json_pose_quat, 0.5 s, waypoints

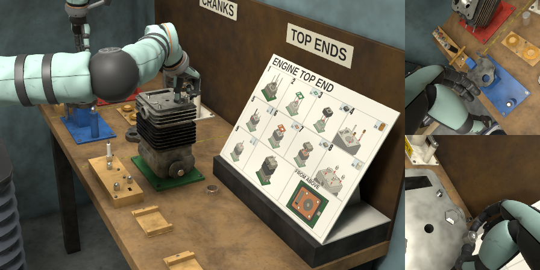R 617 -110 993, -1 -1 -100, 95 32 -1, 11, tips 14 22 90, 17 54 91, 6 37 55. L 455 230 1047, -1 -42 -91, 0 -91 42, 32, tips 13 -16 105, 20 -61 105, 5 -62 105. Base. Camera 96 -1165 1477, 42 79 -44, 89 -46 2
{"right": {"position": [0.617, -0.110, 0.993], "rotation": [0.000, 0.584, 0.812, -0.008], "gripper": 0.011, "thumb": [0.014, 0.022, 0.090], "index": [0.017, 0.054, 0.091], "middle": [0.006, 0.037, 0.055]}, "left": {"position": [0.455, 0.230, 1.047], "rotation": [0.216, 0.976, -0.002, -0.005], "gripper": 0.032, "thumb": [0.013, -0.016, 0.105], "index": [0.020, -0.061, 0.105], "middle": [0.005, -0.062, 0.105]}, "base": [0.000, 0.000, 0.000]}

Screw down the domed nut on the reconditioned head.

{"right": {"position": [0.620, -0.109, 0.993], "rotation": [-0.001, 0.079, 0.997, -0.005], "gripper": 0.004, "thumb": [0.014, 0.027, 0.090], "index": [0.015, 0.050, 0.091], "middle": [0.006, 0.037, 0.063]}, "left": {"gripper": 0.033, "thumb": [0.012, -0.016, 0.105], "index": [0.020, -0.061, 0.106]}}
